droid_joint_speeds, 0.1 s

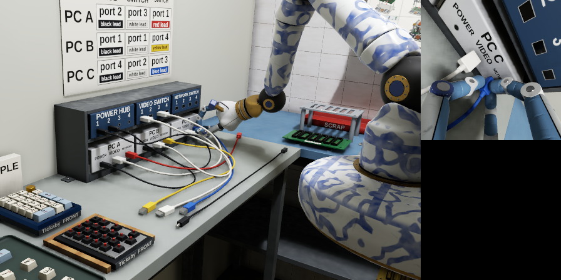R joints 22 49 -7 115 -37 -51 76, 639 -175 46, 88 5 -47, 28 -85 44, 12, tips 0 -18 145, 6 3 140, -15 8 145. Torso joints 511. Base. Camera -35 862 383, 50 -82 -29, -84 -54 6

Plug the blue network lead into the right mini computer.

[0.01, -0.03, -0.01, 0.06, -0.01, -0.03, -0.02, 0.88, 0.000, 0.000, 0.000, 0.027, 0.018, 0.019, 0.000, 0.000, 0.000, 0.000, 0.000, 0.000, 0.00]
